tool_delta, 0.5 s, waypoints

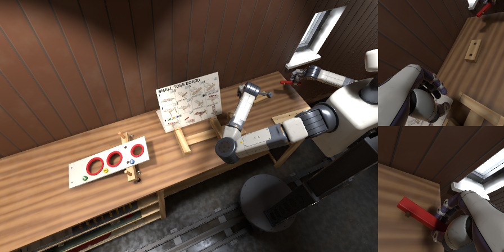R 799 1199 1173, 0 100 1, 1 -1 100, 15, tips 15 31 124, 23 61 125, 6 60 125, -10 43 56, -22 41 51. L 383 1059 879, 0 100 0, -18 0 -98, 14, tips 15 -33 125, 21 -62 125, 4 -62 125, -12 -62 121, -27 -64 109. Base. Camera 1362, 5 84 55, 100 -6 0

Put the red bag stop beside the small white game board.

R532458392500500411485t501516495i500493497m500492496r500500500l501499501 L500500500500500500501t500500500i500500500m500501500 B500500500
